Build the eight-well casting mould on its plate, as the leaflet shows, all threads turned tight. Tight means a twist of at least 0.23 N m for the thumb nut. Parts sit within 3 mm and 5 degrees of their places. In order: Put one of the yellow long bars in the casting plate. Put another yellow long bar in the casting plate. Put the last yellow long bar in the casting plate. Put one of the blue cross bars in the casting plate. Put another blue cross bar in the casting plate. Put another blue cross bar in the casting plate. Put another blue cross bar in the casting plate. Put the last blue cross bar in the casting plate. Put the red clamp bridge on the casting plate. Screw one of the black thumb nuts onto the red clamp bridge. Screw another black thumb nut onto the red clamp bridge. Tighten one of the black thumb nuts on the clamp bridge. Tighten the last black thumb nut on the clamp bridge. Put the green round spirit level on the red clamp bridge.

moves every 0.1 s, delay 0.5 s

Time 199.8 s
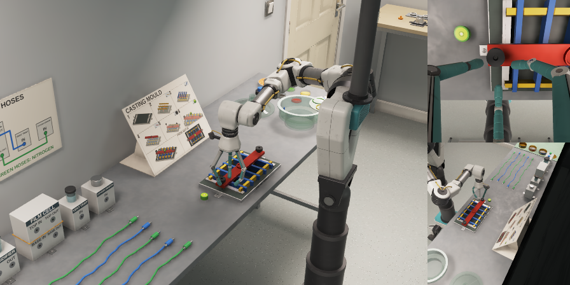C530 R515806705500600500590500543053t500462701i527516700m473515700e576723772

hold
hold
Rt500503500i498498500m503499500
Rt500509500i493496500m508496500
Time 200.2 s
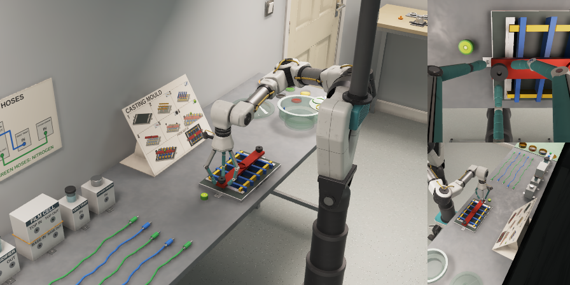C530 R510806709500600500590500543049t500469700i527516700m473515700e576723771

Rt500512500i490494500m511494500
Rt500512500i490494500m511494500
Rt500505498i494497498m506497498
Rt500513494i484491493m518490492
Rt500521491i474485488m528484487
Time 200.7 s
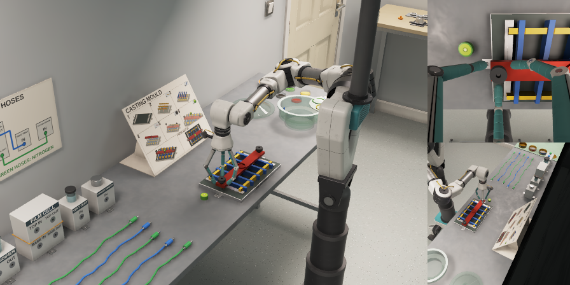C530 R510806709500600500590500543041t500474700i524514700m477513700e576723771

Rt500522492i474485488m529483487
R501498499500503500500t500522492i474484488m530483486
R501498499500518500500
R501498499500536500500i473484488
